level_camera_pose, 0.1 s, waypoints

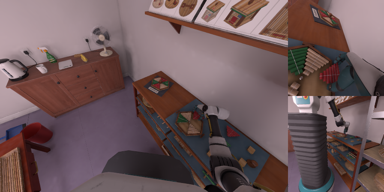R 440 707 410, 0 100 0, -6 0 100, 71, tips 15 0 124, 25 84 126, 5 89 125, -10 42 56, -22 42 51. Base. Camera 1559, 0 76 65, 100 0 0
R610677353500600500494500600071t500500500i500500500m500500500r500500500l500500500 B500500500

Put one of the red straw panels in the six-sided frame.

R610677352501600500495500600057t500501500i499500500l501499501
